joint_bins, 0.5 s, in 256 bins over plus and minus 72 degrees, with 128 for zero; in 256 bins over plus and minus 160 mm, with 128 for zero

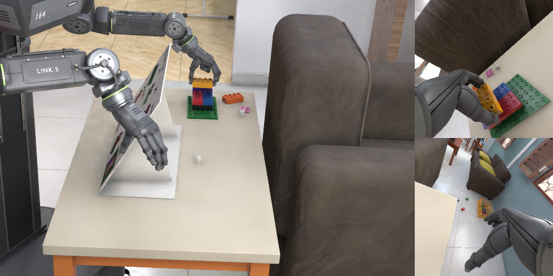R joints 54 58 -67 115 39 -68 59, 520 -227 241, 0 0 -100, 100 0 0, 81, tips 13 -10 103, 18 89 104, 3 90 105, -11 90 102, -24 88 86. L joints -36 20 42 108 36 -53 1, 257 527 89, -1 -1 -100, -87 -50 1, 59, tips 12 -2 105, 20 -74 106, 6 -74 105, -8 -35 47, -18 -35 43. Torso joints 671. Base. Camera 1198 -1279 923, -40 80 -45, 88 47 5

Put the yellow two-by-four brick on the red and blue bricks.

128 128 128 128 128 128 128 255 128 128 128 128 128 128 128 128 128 128 128 128 128 128 128 130 127 125 121 127 134 125 138 129 128 128 128 128 128 128 128 128 127 127 127 128 128 128 128 128 128 128
